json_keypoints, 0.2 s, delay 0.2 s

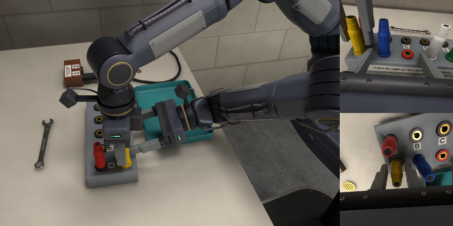R 639 -158 79, 0 0 -100, -33 -94 0, 34. L 598 -226 54, 94 -21 -27, -21 -98 0, 90. Camera 731 289 585, -31 -69 -66, -92 39 2
{"right": {"points": [639.3, -158.1, 198.5, 648.3, -132.9, 78.5, 630.5, -183.4, 78.6]}, "left": {"points": [485.2, -201.0, 86.2, 586.3, -279.6, 54.3, 610.0, -172.1, 54.3]}}

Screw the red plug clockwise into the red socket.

{"right": {"points": [678.5, -165.4, 199.4, 684.1, -139.2, 79.4, 672.6, -191.5, 79.4]}, "left": {"points": [484.6, -200.6, 80.5, 584.9, -279.0, 45.6, 608.6, -171.6, 45.7]}}
